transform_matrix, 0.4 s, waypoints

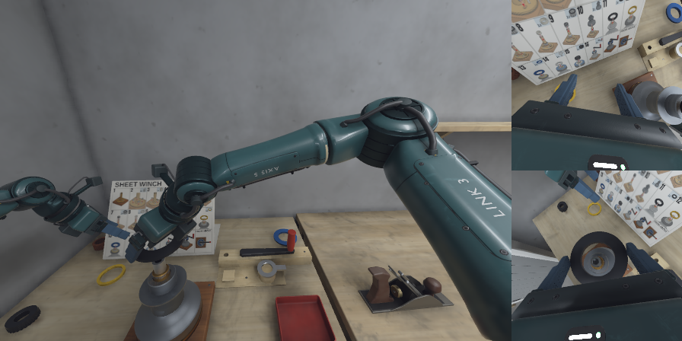R 474 86 278, 43 48 -76, 74 -67 1, 102. L 638 236 208, 36 -45 -82, -76 -65 2, 70. Base. Head -18 19. Camera 118 -28 541, 90 -28 -33, -30 -95 0
right matrix: 0.507 0.745 0.433 0.474 0.571 -0.667 0.478 0.086 0.645 0.005 -0.764 0.278; gripper: 0.102
left matrix: 0.538 -0.761 0.361 0.638 -0.618 -0.648 -0.445 0.236 0.573 0.017 -0.820 0.208; gripper: 0.070
base: 0.000 0.000 0.000
head: -0.306 0.340

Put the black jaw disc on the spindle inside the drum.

right matrix: 0.491 0.762 0.423 0.468 0.579 -0.648 0.495 0.093 0.651 0.002 -0.759 0.215; gripper: 0.093
left matrix: 0.539 -0.761 0.361 0.639 -0.618 -0.648 -0.445 0.236 0.573 0.017 -0.820 0.207
